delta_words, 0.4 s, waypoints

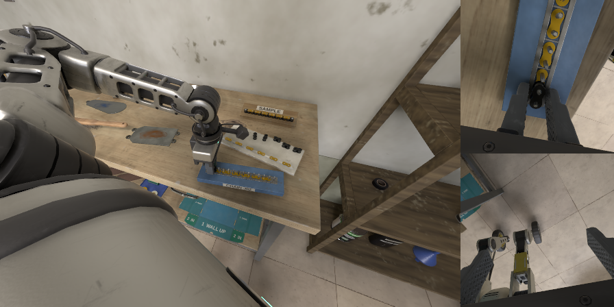R 426 190 6, 0 100 0, 78 0 -63, 110. L -55 388 299, -1 100 0, -20 0 -98, 21. Base. Head 39 48. Camera 426, 0 74 67, 100 0 0

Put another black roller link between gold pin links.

R near 1 L right 6 up 22 away 10 cw 10 B499500501
